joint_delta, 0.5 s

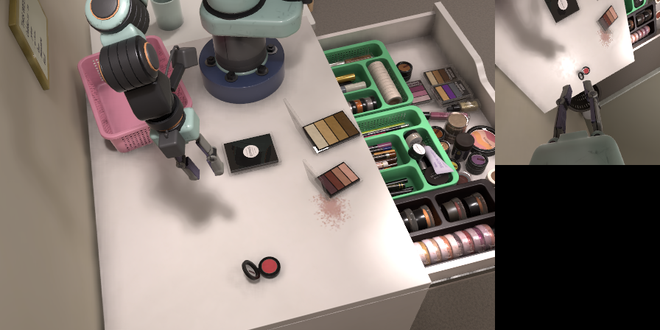R joints 10 29 6 92 -21 63 5, 392 28 222, -8 22 -97, -17 96 24, 23. Camera 791 193 799, -57 -15 -81, -15 99 -8

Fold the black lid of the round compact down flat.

R571786574298393518437501
